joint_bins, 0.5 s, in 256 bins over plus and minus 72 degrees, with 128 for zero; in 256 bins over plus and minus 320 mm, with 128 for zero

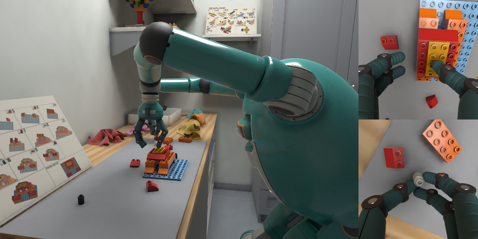R joints 95 75 -63 75 97 -94 -104, 569 -370 61, -12 6 -99, -59 80 12, 1, tips 0 -11 145, 12 14 147, -12 -1 143. L joints 134 43 -98 97 -71 73 -105, 487 7 104, 0 0 -100, -100 3 0, 39, tips 0 29 146, 12 -27 146, -12 -27 146. Torso joints 365. Base. Camera 259 883 338, 14 -98 -16, -99 -14 1

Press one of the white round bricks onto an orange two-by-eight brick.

138 127 128 154 130 119 115 0 128 128 128 128 128 128 128 128 128 133 143 120 131 131 127 160 51 128 124 127 128 131 128 128 131 128 128 128 128 128
